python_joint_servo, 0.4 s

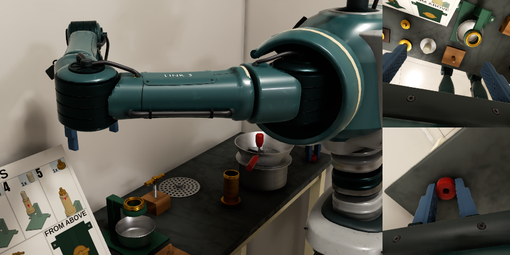R joints 34 88 -85 88 89 -39 -152, 258 -562 18, 0 -1 -100, 47 88 -1, 27. L joints 93 48 -86 96 -87 96 -132, 486 238 323, 0 0 -100, 0 -100 0, 110. Torso joints 509. Base. Camera -181 873 680, 51 -78 -36, -84 -55 -1
right.servo_j([0.601, 1.533, -1.491, 1.528, 1.560, -0.681, -2.652])
right.gripper.move(0.027)
left.servo_j([1.624, 0.839, -1.497, 1.673, -1.524, 1.679, -2.303])
left.gripper.move(0.110)
torso.move(0.509)
base.move(0.000, 0.000, 0.000)

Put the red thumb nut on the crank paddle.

right.servo_j([0.656, 1.646, -1.409, 1.753, 1.469, -0.823, -2.614])
right.gripper.move(0.001)
